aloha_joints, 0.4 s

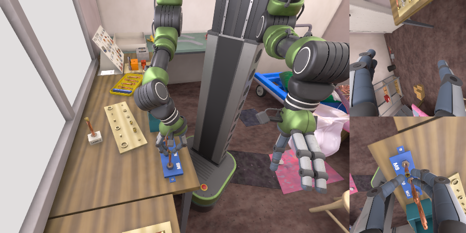R joints -34 12 64 36 -80 75, 421 67 118, 9 -4 -100, 64 -76 9, 13, tips 0 -15 145, 12 15 146, -12 16 146. L joints 29 -23 122 0 -94 1, 380 389 272, 62 35 -71, -61 -35 -71, 126, tips 0 75 145, 12 -74 147, -12 -74 147. Torso joints 843. Base. Camera 697 317 601, -58 -49 -65, -65 76 1
[0.507, -0.398, 2.124, -0.001, -1.634, 0.013, 1.00, 0.000, 0.075, 0.145, 0.012, -0.074, 0.147, -0.012, -0.074, 0.147, -0.586, 0.210, 1.115, 0.621, -1.401, 1.308, 0.10, 0.000, -0.015, 0.145, 0.012, 0.015, 0.146, -0.012, 0.016, 0.146, 0.843, 0.000, 0.000, 0.000]

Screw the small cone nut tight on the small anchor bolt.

[0.508, -0.400, 2.125, -0.001, -1.634, 0.012, 1.00, 0.000, 0.075, 0.145, 0.012, -0.074, 0.147, -0.012, -0.074, 0.147, -0.630, 0.406, 0.830, 0.242, -1.814, 0.333, 0.12, 0.000, -0.017, 0.145, 0.012, 0.016, 0.147, -0.012, 0.016, 0.146, 0.843, 0.000, 0.000, 0.000]
